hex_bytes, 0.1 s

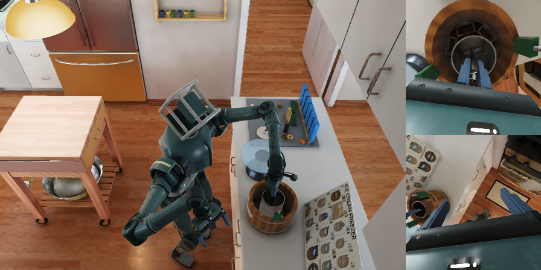R 47 1135 542, 37 91 -21, -74 15 -65, 110. L 346 1306 835, 12 99 -10, -52 -2 -85, 15. Base. Camera 1507, 0 73 68, 100 0 0

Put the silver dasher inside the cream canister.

800800800800800800000800800800800800800A3E800800800
